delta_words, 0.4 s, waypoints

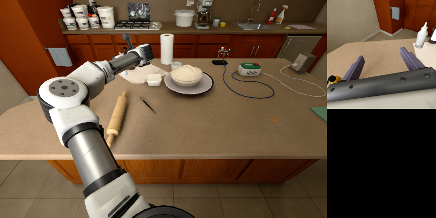R -250 298 698, -78 35 52, 55 -1 83, 89. Base. Head 0 42. Camera 1477, 0 67 74, 100 0 0

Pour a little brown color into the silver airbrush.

R right 0 B536494499
